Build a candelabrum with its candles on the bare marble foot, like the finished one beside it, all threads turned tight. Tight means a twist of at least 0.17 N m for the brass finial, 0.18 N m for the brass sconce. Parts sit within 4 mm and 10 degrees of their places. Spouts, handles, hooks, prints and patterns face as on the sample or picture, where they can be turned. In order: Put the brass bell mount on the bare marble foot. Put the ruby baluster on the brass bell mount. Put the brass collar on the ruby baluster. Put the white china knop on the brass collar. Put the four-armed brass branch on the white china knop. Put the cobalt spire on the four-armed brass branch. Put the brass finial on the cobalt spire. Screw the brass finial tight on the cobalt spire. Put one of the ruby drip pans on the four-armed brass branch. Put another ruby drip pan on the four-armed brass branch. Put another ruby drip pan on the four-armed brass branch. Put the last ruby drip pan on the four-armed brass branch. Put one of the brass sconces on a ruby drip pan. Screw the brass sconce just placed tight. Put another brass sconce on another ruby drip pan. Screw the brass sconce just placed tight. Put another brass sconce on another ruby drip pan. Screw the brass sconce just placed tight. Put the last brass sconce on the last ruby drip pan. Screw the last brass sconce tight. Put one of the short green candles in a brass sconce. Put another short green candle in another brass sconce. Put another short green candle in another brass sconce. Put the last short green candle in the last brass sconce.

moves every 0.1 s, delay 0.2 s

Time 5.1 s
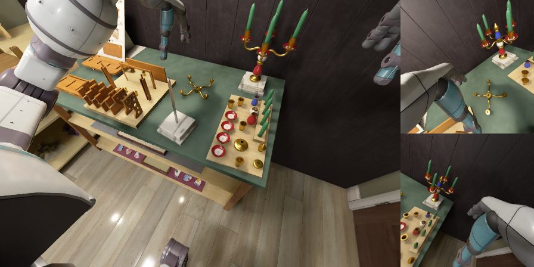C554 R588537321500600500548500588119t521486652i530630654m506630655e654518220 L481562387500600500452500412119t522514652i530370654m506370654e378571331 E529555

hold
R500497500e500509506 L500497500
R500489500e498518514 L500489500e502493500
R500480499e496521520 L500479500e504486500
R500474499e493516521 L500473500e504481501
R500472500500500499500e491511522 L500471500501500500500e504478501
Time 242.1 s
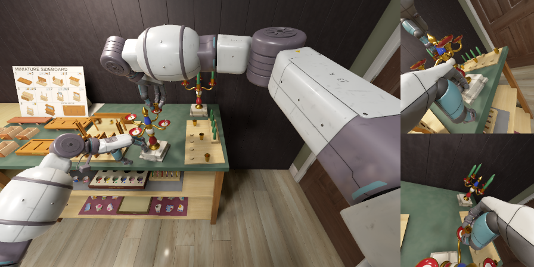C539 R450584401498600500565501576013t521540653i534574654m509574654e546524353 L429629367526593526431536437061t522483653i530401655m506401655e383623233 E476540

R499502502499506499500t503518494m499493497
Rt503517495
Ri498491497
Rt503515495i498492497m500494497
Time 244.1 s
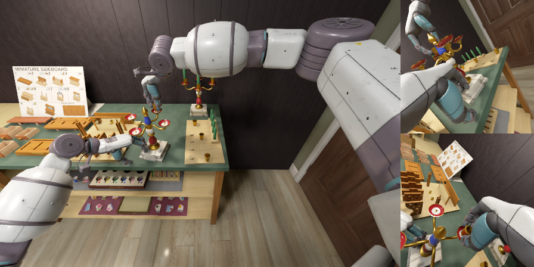C539 R450584400501600501431500573023t521536653i534580655m509580654e578519351 L429629367526593526431536437061t522483653i530401655m506401655e383623233 E476540

R499502503499464501500
R499502503499464501500e491537506
R499502503499462500500e481552507
R499503503499459500500e469561507
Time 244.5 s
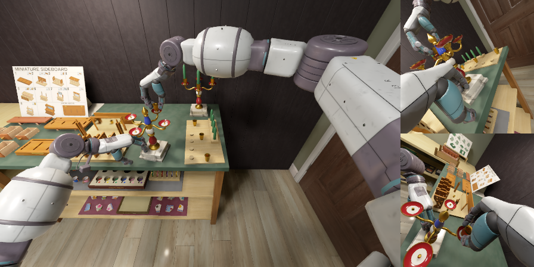C539 R451583401501600501405500530023t521536653i534580655m509580654e581527351 L429629367526593526431536437061t522483653i530401655m506401654e383623233 E476540

R499503503499459500500t500503500i500497500m500498500e460551505
R499505503498463500500t500505500i500495500m500496500
R499502502498472500500i500495500m500496500
R499502501499485499500t500504500i500499500m500496500
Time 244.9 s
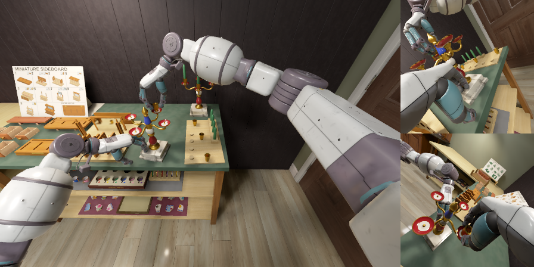C539 R451583401499600501403500475021t521537653i534579655m509579654e571548353 L429629367526593526431536437061t522483653i530401655m506401654e383623233 E476540

R499502502500499499500t501508498i499495499m500497499
R500502502499514499500t502519494i498490497m499493497
R500502502499526499500t502521493i498489496m499492496
R500502501500535499500t502518495i498490497 Lm500509501
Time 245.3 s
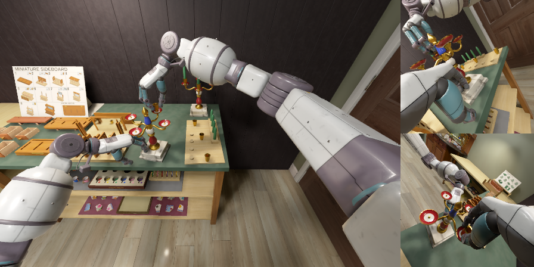C539 R450584401499600500408500461015t522540653i534576655m509576654e563550354 L429629367526593526431536437061t522483653i530401655m506401654e383623233 E476540

R499502501500541500500t502518494i498489496m500491496e536490496
R499502502500543501500t502520493
R499502502500542501500
R499502502500541501500t502519494e514493498
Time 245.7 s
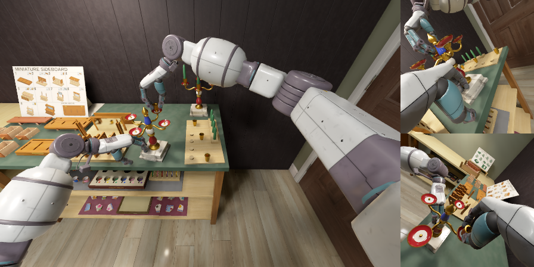C539 R451584401501600500400501510013t521542653i534575655m509576654e574549353 L429629367526593526431536437061t522483653i530401655m506401654e383623233 E476540

R499502502500541500500i498489497m499491497
R498502502500542500500
R498502503500544500500
R498502503500545500500t502517495i498490497m500493497
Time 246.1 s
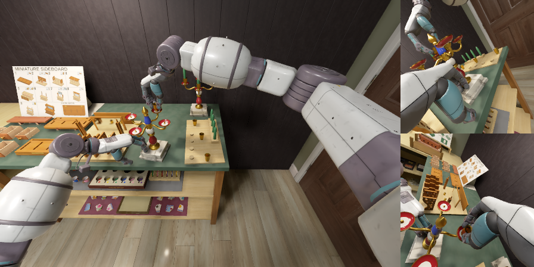C539 R451583400500600499422501562013t521542653i534575655m509576654e580545352 L429629367526593526431536437061t522483653i530401655m506401654e383623233 E476540

R499502503500548499500t502516495i498491497e469491505
R499502503500550499500t502515495i498492497m500494498
R498502503500552499500t502514495m500495498e453492504
R498502503500552499500t502514496
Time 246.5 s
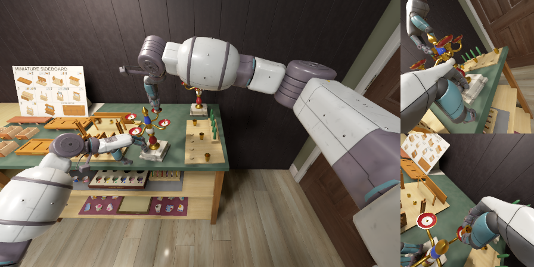C539 R450583400499600499466501594013t521541653i534575655m509575654e573542353 L429629367526593526431536437061t522483653i530401655m506401654e383623233 E476540

R499502503500552498500t502515496e446486500
R499503503499551498500t502518495m500494498e446467497
R499502503499545498500t502519494e451460495
R499502503499536498500e461465493
